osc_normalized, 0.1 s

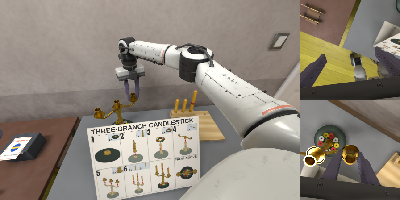R 629 -318 206, 0 0 -100, -19 -98 0, 39. L 470 170 384, 0 0 -100, 0 -100 0, 128. Base. Head -38 37. Camera 139 -53 596, 63 -49 -60, -61 -79 0

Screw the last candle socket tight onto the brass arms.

[-0.004, -0.002, -0.001, 0.001, 0.001, 0.015, 1.00, 0.000, 0.000, 0.000, 0.000, 0.000, 0.000, -1.00, 0.000, 0.000, 0.000, 0.000, 0.000]
